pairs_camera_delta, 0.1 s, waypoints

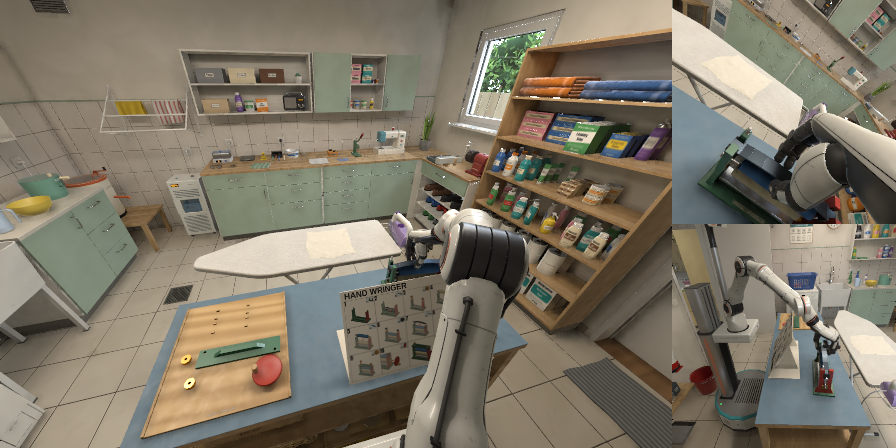R 338 158 965, 1 86 52, -18 -51 84, 29, tips 22 41 177, 34 91 179, 9 91 178, -14 57 87, -31 56 79. Base. Camera 816, 0 -85 -53

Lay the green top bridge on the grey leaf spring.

position x=-10 y=-25 z=-16 rotation rx=+0.0 ry=+0.3 rz=+0.1 grip=+1 thumb thumb_x=-1 thumb_y=+0 thumb_z=+0 index index_x=+0 index_y=+0 index_z=+0 middle middle_x=+0 middle_y=-1 middle_z=+0 ring ring_x=+0 ring_y=+0 ring_z=+4 little little_x=+1 little_y=+0 little_z=+3 | base forward=+0 left=+1 turn_left=+0.0
